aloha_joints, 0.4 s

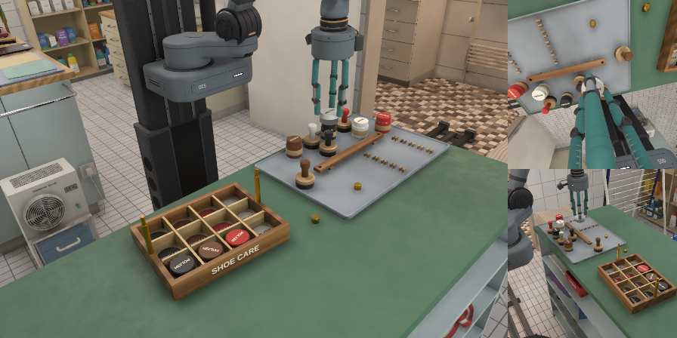R joints -43 35 17 118 -13 53 -37, 480 151 177, 0 1 -100, 50 -86 -1, 49. Torso joints 821. Base. Camera 1102 -609 602, -66 53 -53, 65 76 -5
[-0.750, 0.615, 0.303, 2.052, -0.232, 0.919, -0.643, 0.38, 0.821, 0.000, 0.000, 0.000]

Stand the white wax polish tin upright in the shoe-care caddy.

[-0.538, 0.627, 0.307, 1.994, -0.260, 0.985, -0.879, 0.34, 0.821, 0.000, 0.000, 0.000]
